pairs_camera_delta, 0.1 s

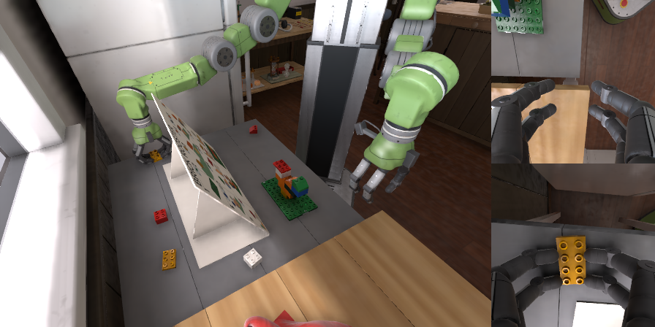R -331 -20 898, 5 75 66, 84 -39 38, 27, tips 19 -23 130, 18 20 129, -18 21 130, -18 -21 130. L 298 57 560, 5 75 66, 89 -34 31, 46, tips 18 31 147, 18 -31 146, -18 -31 146, -18 30 146. Base. Camera 559, -5 -75 -66

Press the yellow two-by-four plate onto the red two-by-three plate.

R: position x=+0 y=-3 z=-2 rotation rx=+0.1 ry=+0.0 rz=-0.1 grip=-16 thumb thumb_x=+0 thumb_y=+2 thumb_z=+0 index index_x=+0 index_y=-6 index_z=-2 middle middle_x=+0 middle_y=-7 middle_z=-2 ring ring_x=+0 ring_y=+8 ring_z=-3 | L: position x=+0 y=+0 z=+0 grip=-1 thumb thumb_x=+0 thumb_y=+0 thumb_z=+0 index index_x=+0 index_y=+0 index_z=+0 middle middle_x=+0 middle_y=+0 middle_z=+0 ring ring_x=+0 ring_y=+0 ring_z=+0 | base forward=+0 left=+0 turn_left=+0.0
